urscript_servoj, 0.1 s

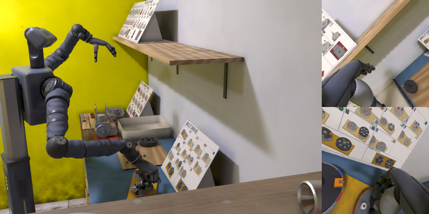R joints -38 51 22 107 23 -55 58, 350 -562 842, 2 0 -100, 71 -71 2, 0, tips 17 40 104, 20 51 106, 7 43 72, -10 40 64, -21 39 58. L joints 110 37 -60 113 80 -92 48, 467 73 1373, 25 -6 -97, -85 46 -25, 96, tips 15 12 123, 21 -106 124, 4 -106 125, -13 -107 122, -28 -104 102. Torso joints 771. Camera -460 -1789 1609, 56 79 -26, 81 -58 -1
servoj([-0.6630, 0.8825, 0.3897, 1.8723, 0.3994, -0.9567, 1.0060]) # right
rq_move(255) # right
set_thumb([0.017, 0.040, 0.104]) # right
set_index([0.020, 0.051, 0.106]) # right
set_middle([0.007, 0.043, 0.072]) # right
set_ring([-0.010, 0.040, 0.064]) # right
set_little([-0.021, 0.039, 0.058]) # right
servoj([1.9207, 0.6384, -1.0439, 1.9720, 1.3959, -1.6025, 0.8384]) # left
rq_move(0) # left
set_thumb([0.015, 0.012, 0.123]) # left
set_index([0.021, -0.106, 0.124]) # left
set_middle([0.004, -0.106, 0.125]) # left
set_ring([-0.013, -0.107, 0.122]) # left
set_little([-0.028, -0.104, 0.102]) # left
set_torso([0.771])

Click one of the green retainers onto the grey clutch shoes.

servoj([-0.6362, 0.8724, 0.3476, 1.8304, 0.3884, -0.9345, 1.0034]) # right
rq_move(254) # right
set_thumb([0.021, 0.064, 0.088]) # right
set_index([0.024, 0.030, 0.089]) # right
set_middle([0.007, 0.043, 0.069]) # right
set_ring([-0.010, 0.040, 0.061]) # right
set_little([-0.020, 0.040, 0.055]) # right
set_torso([0.770])
